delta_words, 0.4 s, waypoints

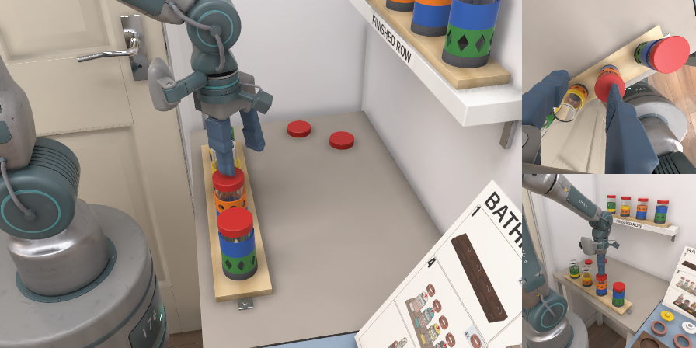R -81 495 699, 0 100 -1, -63 0 -77, 61. Camera 639, -3 59 80, 100 5 0

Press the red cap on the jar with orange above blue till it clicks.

R left 1 down 18 away 1 tipaway 0
